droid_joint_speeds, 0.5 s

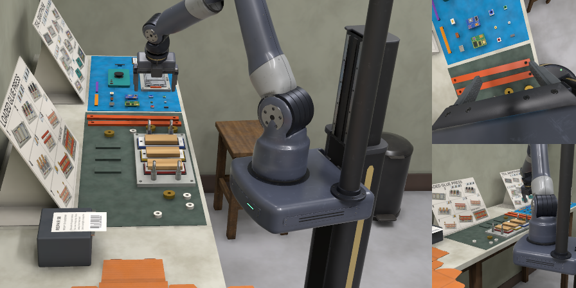R joints 61 35 88 -22 43 -123, 259 -472 114, -9 -35 -93, -97 24 1, 102. Torso joints 513. Base. Camera 857 1417 900, -36 -82 -44, -93 36 7

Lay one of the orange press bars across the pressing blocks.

[0.00, 0.00, 0.01, 0.00, 0.00, 0.00, 0.07, 0.000, -0.028, -0.145, 0.000]
